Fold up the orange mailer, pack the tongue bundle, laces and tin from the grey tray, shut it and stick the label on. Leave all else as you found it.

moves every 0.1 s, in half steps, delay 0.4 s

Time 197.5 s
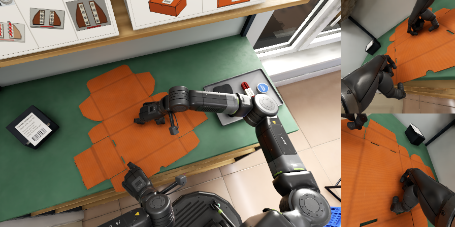C567 R485699321499600501400499498029t516516607i516578608m506543574r490540566l478539560e585665321 L477692266491599510566514427029t516484607i516422608m506456574r490460566l479461559e430635205

hold
L498498501
Rt499499500
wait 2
R501524497 L497526499500502500500
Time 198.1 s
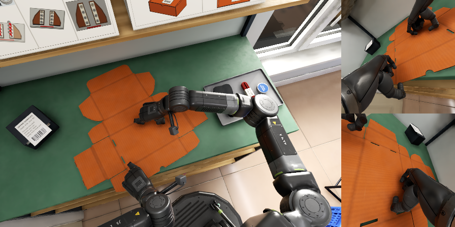C567 R485699321500600501400500498029t516516607i516578607m506543574r490540566l478539560e585665321 L477692267491599510567514427029t516484607i516422608m506456574r490460566l479461559e430636205

R501534496t499499501 L495548498
R501536496 L492540503
L491514510
R500536500t501498501 L491500516
Rt502498501 L491496516
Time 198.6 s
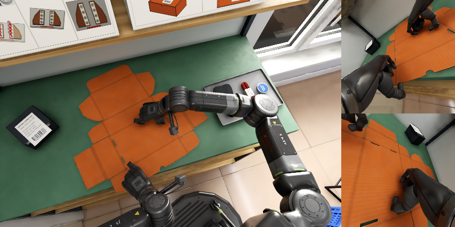C567 R485699321499600501400499498029t516516607i516578607m506543574r490540566l478539560e585665321 L477694267491599510566514426029t516484607i516422608m506456574r490460566l479461559e430637205

L493496511
Rt502498501
hold
Rt503498501
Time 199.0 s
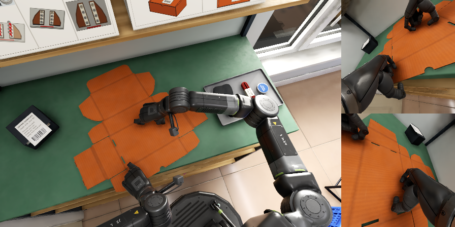C567 R485699320499600501400499499029t514517607i516578607m506543574r490540566l478539560e585666321 L476699268491599510566514426029t516484607i516422608m506456574r490460566l479461559e429641205

hold
L497496503503500501500
Ri500501501 L497486503506500504500e503486501
Rt504498501 L497478503510500509500
L497472503516500515500
L497468503523500522500
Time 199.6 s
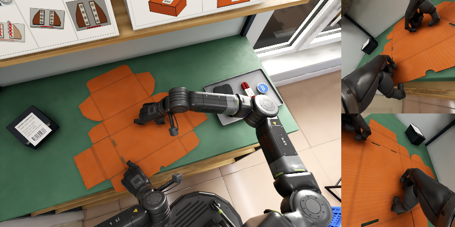C567 R485699320500600502400500498029t515516607i516578607m506543574r490540566l478539560e585666321 L475699269491599510566514426030t516484607i516422608m506456574r490460566l479461559e429641205

L494460508528500524500
Rt504497501 L491460516528500526500e515484524
Ri499501502 L488464519528500526500e512484521
L487468522526500525500e512488521
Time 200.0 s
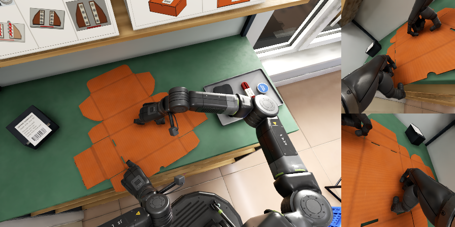C567 R485699320500600502400500498029t515516607i516578607m506543574r490540566l478539560e585665321 L475695269484597517565523427029t516484607i516422608m506456574r490460566l479461559e430638206

L485472524522500520500e510492516
L483478529518500515500e505494509
Ri499502501 L480482533512500510500e503492503
Rt505498500 L478488533506500506500e502494499
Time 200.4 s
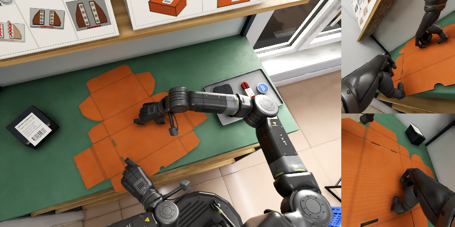C567 R485699321500600502400500498029t515516607i516577607m506543574r490540566l478539560e585665321 L473686273468587536558548435029t516484607i516422608m506456574r490460566l479461559e433635210

Ri499503501 L479492535e499494496
L477496536e498496494
L475500537e501498497
L475506537497500497500
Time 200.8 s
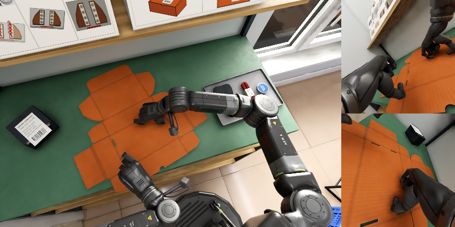C567 R485699320499600502400499498029t515516607i516577608m506543574r490540566l478539560e585665321 L469681278458578547552563442029t516484607i516422608m506456574r490460566l479461559e434634212

L476512538493500492500
L475520537486500486500
L477526536481500481500
L482522526484500485500
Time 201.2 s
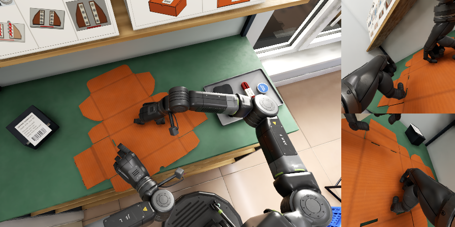C567 R485699321499600502400499498029t516516607i516577607m506543574r490540566l478539560e585666321 L465680286457577548551564443029t516484607i516422608m506456574r490460566l479461559e434633211

L490510514
L502496493494500496500e497488492
Ri499503502 L514482474491500493500e500478489
Rt504497501 L523480458485500486500e497472480
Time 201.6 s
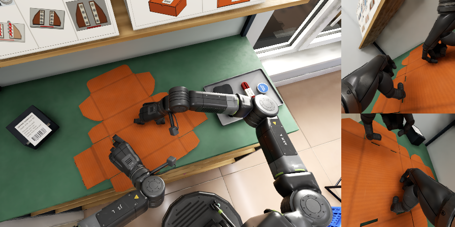C567 R485699321499600502400499498029t516516607i516578607m506543574r490540566l478539560e585665321 L461684293464584540556554437029t516484607i516422608m506456574r490460566l479461559e433634210

L530490447478500480500e493476475
L529502445475500479500
L527514450475500477500
L514516463479508482500
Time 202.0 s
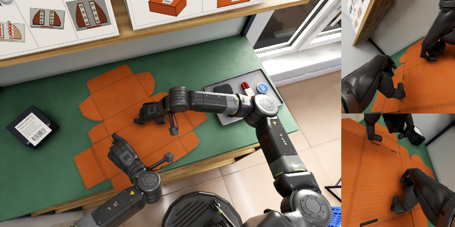C567 R485699321499600501400499498029t516516607i516578607m506543574r490540566l478539560e585665321 L461684292468588535559547434029t516484607i516422608m506456574r490460566l479461559e433632209

L501512474488520490500
L488508479494530496500
Ri499504501 L485506482499532498500
L483504483500532500500e481508430
